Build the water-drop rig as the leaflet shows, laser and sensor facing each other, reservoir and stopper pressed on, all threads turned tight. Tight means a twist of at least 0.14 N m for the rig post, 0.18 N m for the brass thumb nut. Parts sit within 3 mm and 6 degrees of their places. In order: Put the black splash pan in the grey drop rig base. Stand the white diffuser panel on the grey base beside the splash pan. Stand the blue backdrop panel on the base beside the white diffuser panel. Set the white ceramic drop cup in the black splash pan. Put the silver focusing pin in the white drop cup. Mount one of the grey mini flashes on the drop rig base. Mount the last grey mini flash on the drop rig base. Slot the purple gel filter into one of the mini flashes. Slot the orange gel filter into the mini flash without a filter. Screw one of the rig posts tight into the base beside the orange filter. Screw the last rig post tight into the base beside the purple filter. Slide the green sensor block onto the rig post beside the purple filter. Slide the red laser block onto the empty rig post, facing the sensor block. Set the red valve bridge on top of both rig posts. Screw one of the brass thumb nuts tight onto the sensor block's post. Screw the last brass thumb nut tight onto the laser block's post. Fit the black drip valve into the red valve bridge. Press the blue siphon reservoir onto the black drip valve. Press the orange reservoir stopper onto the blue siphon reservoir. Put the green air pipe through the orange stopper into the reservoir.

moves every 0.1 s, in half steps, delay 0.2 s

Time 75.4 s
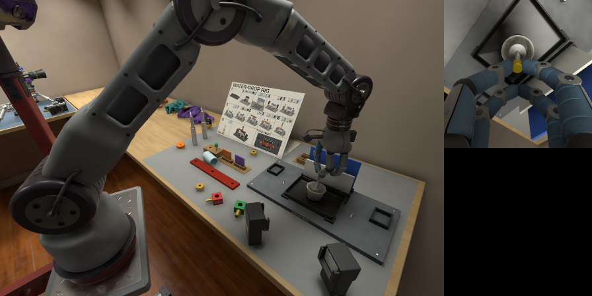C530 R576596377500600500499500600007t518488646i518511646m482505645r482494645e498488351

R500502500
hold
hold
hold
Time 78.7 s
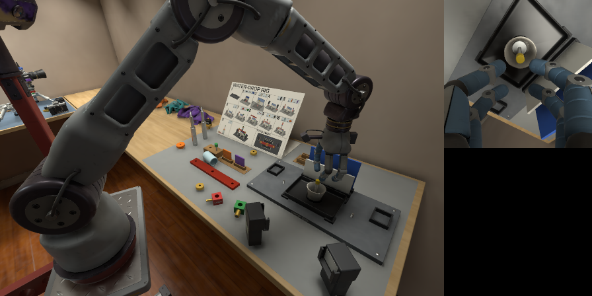C530 R575592372500600500524500597034t518475646i518525646m482525647r482476646e494483347

R480492423500604500500t500488500i500512500m500512500r500488500
R480492423500606500500t500490500i500511500m500511500r500489500
R480492423500606500500
R479490422502606501500
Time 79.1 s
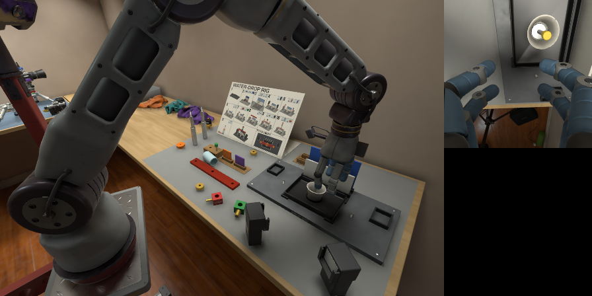C530 R570590356500600500583500555061t518461647i518538647m482538647r482462647e490477338

R478492424502606501500
R479492425500604500500
R479492425499604502500
R480492423500606500500
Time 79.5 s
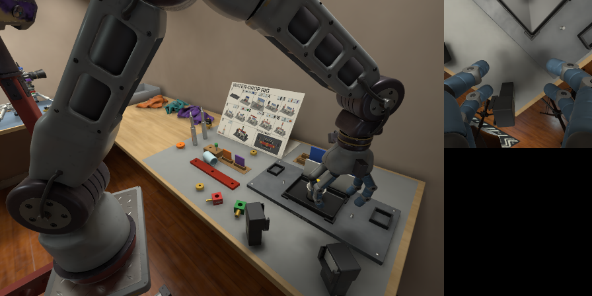C530 R566588340500600501598500482071t518457646i518543647m482544647r482456647e486473331

R479492422500606500500
R480492423500604500500
R479496425502604501500
R482508437500588500500
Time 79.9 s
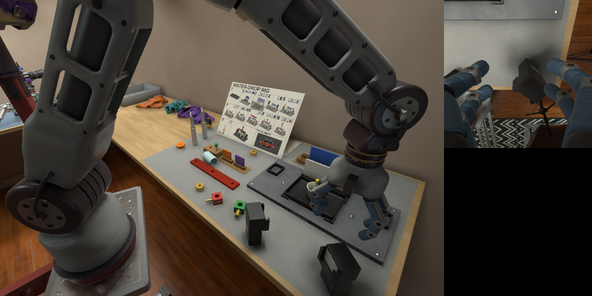C530 R562586323500600500558500419071t518457646i518543647m482544647r482456646e482470324

R488526461500554500500
R497534483500524500500
R501522494500508500500
R500508500
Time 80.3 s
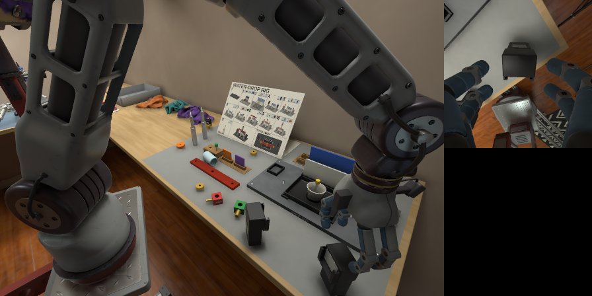C530 R559589312500600500509500400071t518457646i518543647m482544647r482456646e482471320

hold
hold
R500500500
hold
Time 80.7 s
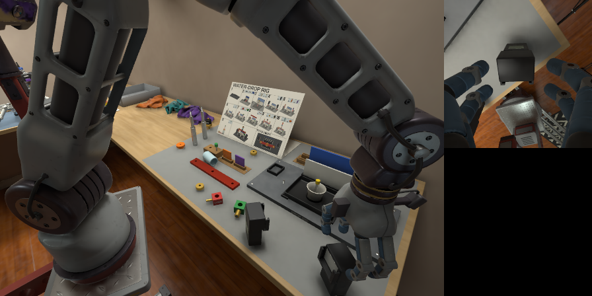C530 R559591312501600500508500400071t518457646i518543647m482544647r482456646e483471320

R500508500
R501524503499498502500
R500536504
R500538504
R500530500t500503500i500497500m500497500r500503500
R500520500t500507500i500493500m500493500r500507500
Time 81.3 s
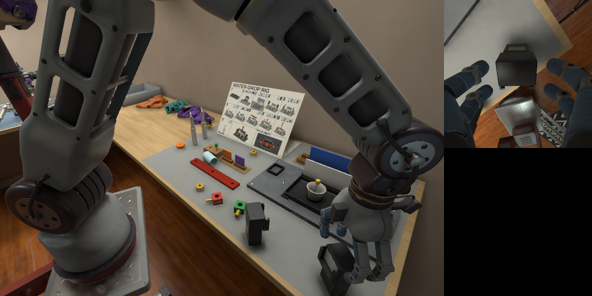C530 R559596313500600500509500400071t518457646i518543647m482544647r482456646e486473320

R500508500t500510500i500490500m500490500r500510500
Rt500503500i500498500m500497500r500503500
Rt500507499i500489499m500489499r500511499
Rt500517496i500476494m500476494r500524494
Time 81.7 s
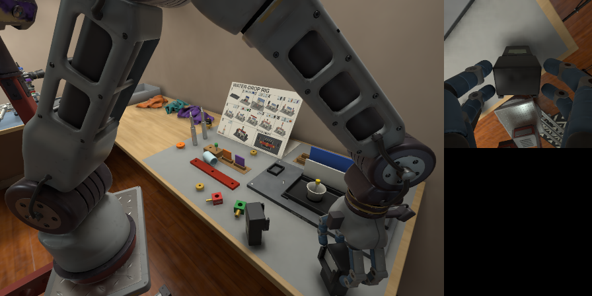C530 R558600313500600500509500400057t518464647i518537647m482537647r482463647e487474319

Rt500528492i500461487m500462487r500538487
Rt500529491i500460485m500460485r500540485
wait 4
R502498501
hold
hold
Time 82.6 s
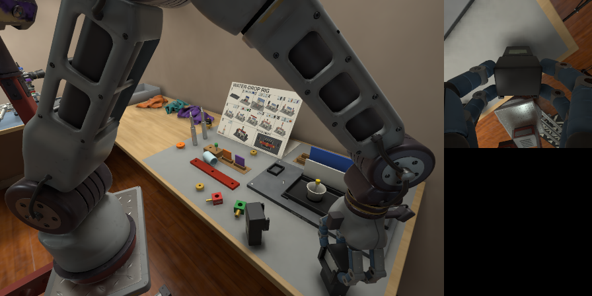C530 R558600313500600500509500400051t518467646i518534646m482534646r482466646e487474320

hold
R500468500
R506440505500502500500
R537432530500518500500
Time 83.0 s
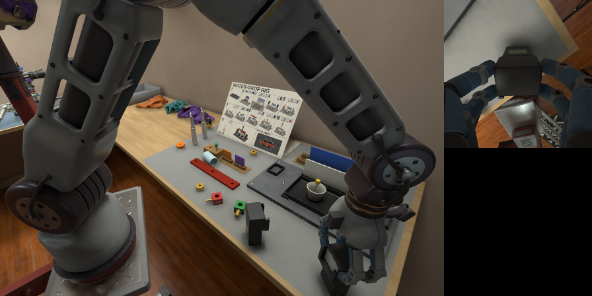C530 R559598313499600500509500400051t518467646i518534646m482534646r482466646e487474320

R572448558500534500500
R596462577500544500500
R602474582501548498500
R604482583501550498500
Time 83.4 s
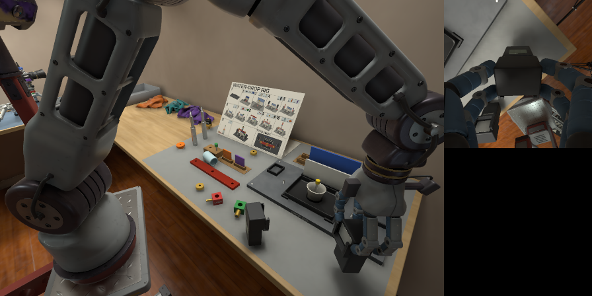C530 R571586323500600499488499401051t518467646i518534646m482534646r482466646e489476325

R603482585501550498500
R604484583501550498500
R602484582501548498500
R595496574499544497500
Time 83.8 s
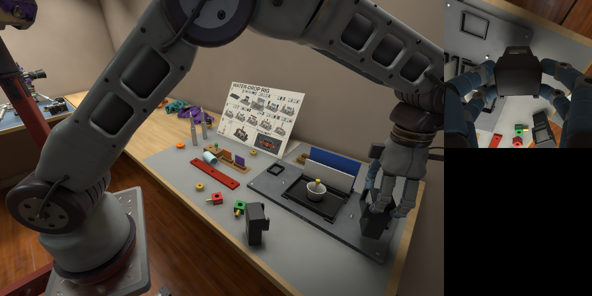C530 R593583341500600499453499412051t518467646i518534646m482534646r482466646e503490333

R585512567499540497500
R558532545501528498500
R526546520
R505536503
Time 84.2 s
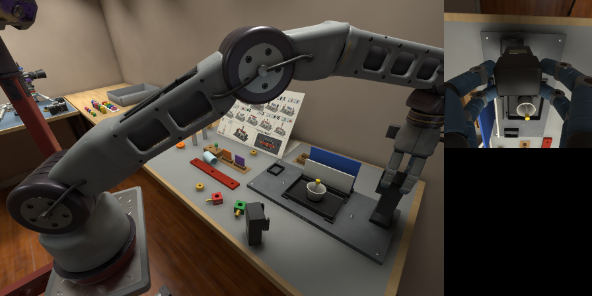C530 R610586354500600498431499428051t518467646i518534646m482534646r482466646e517512340

R500518500
R501504498
R501500498501500498500
hold
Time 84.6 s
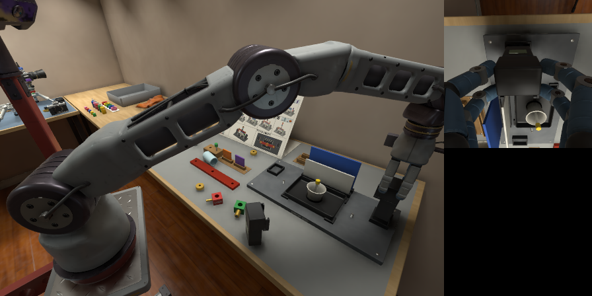C530 R611591355501600499430500429051t518467646i518534646m482534646r482466646e518514341

hold
R500500500
R500504500
R499508497
R499510497
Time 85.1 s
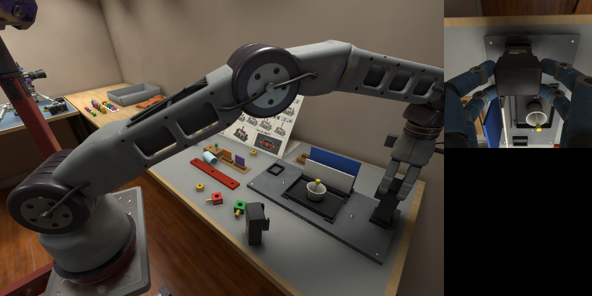C530 R611591354501600499430500429051t518467646i518534646m482534646r482466646e518514340

R500510500
R501510503
R500510500
R500510500
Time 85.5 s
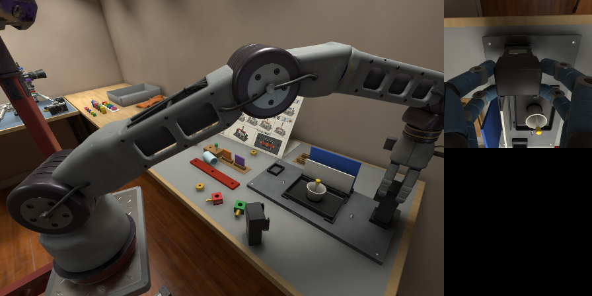C530 R611593354501600499430500429051t518467646i518534646m482534646r482466646e518514340

R500512500
R500508500
hold
hold
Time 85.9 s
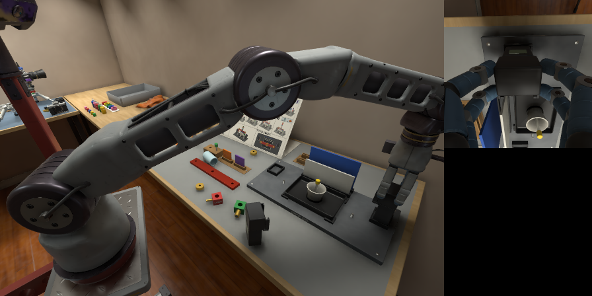C530 R611596354501600499430500429051t518467646i518534646m482534646r482466646e518515340

hold
Rt500520495i500471492m500471492r500528492
Rt500506499i500491499m500491499r500509499
Rt500499500i500500501m500500501r500500501
Ri500501500m500501500r500499500
Rt500499500
